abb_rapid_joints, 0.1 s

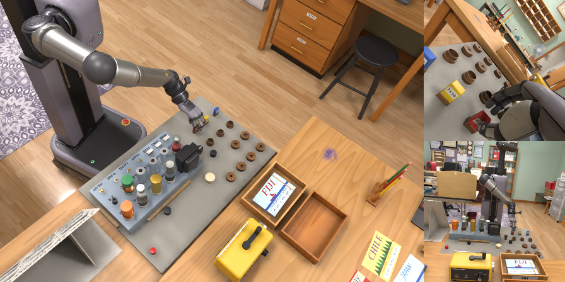R joints 104 18 48 99 -136 -64 119, 567 -32 57, 20 -5 -98, 95 -25 20, 20, tips 13 24 104, 20 57 105, 5 56 105, -8 34 55. Torso joints 686. Base. Camera 864 -747 1089, -17 54 -82, 89 44 11
MoveAbsJ [104.2,17.7,48.2,98.8,-136.4,-64.0,119.3], vmax, fine, tool0;
g_MoveTo 20.1;
Set_thumb [12.7,23.7,104.3];
Set_index [19.6,56.8,105.1];
Set_middle [5.3,55.9,105.1];
Set_ring [-8.4,34.1,55.2];
Set_torso [685.6];
Set_base [0.0,0.0,0.0];

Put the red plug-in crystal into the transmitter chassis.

MoveAbsJ [102.9,17.1,47.6,98.0,-137.6,-63.8,120.4], vmax, fine, tool0;
g_MoveTo 12.5;
Set_thumb [13.2,28.6,103.3];
Set_index [19.6,53.5,104.6];
Set_middle [5.3,52.1,104.5];
Set_ring [-8.4,34.2,55.0];
Set_base [0.1,0.1,0.0];
